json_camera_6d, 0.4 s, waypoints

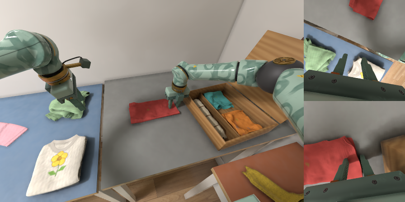R 119 26 659, -5 71 70, 97 -13 20, 33. L -263 7 449, 7 61 79, 42 70 -58, 39. Base. Head -14 46. Camera 504, 0 -70 -72
{"right": {"position": [0.119, 0.026, 0.659], "rotation": [-0.237, -0.693, 0.681, 0.970, -0.132, 0.204], "gripper": 0.033}, "left": {"position": [-0.263, 0.007, 0.449], "rotation": [0.906, -0.370, 0.206, 0.418, 0.701, -0.578], "gripper": 0.039}, "base": [0.000, 0.000, 0.000], "head": [-0.251, 0.798]}

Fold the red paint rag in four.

{"right": {"position": [0.115, 0.028, 0.660], "rotation": [-0.236, -0.695, 0.679, 0.970, -0.124, 0.211], "gripper": 0.025}, "left": {"position": [-0.263, 0.007, 0.449], "rotation": [0.906, -0.370, 0.206, 0.418, 0.701, -0.578], "gripper": 0.039}, "base": [0.000, 0.000, 0.000], "head": [-0.248, 0.799]}
